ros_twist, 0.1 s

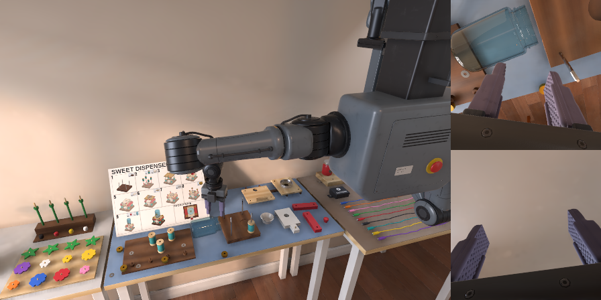R 513 -245 472, 95 7 30, 10 87 -49, 94. L 285 478 144, 0 0 -100, -46 -89 0, 47. Base. Camera -555 608 845, 88 -19 -44, -22 -98 -2

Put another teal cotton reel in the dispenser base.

right_twist: {linear: {x: 0.000, y: 0.000, z: 0.000}, angular: {x: 0.00, y: 0.00, z: 0.00}}
right_gripper: {position: 0.094}
left_twist: {linear: {x: 0.034, y: 0.273, z: -0.044}, angular: {x: 0.00, y: 0.00, z: 0.00}}
left_gripper: {position: 0.048}
cmd_vel: {linear: {x: 0.000, y: 0.000}, angular: {z: 0.00}}
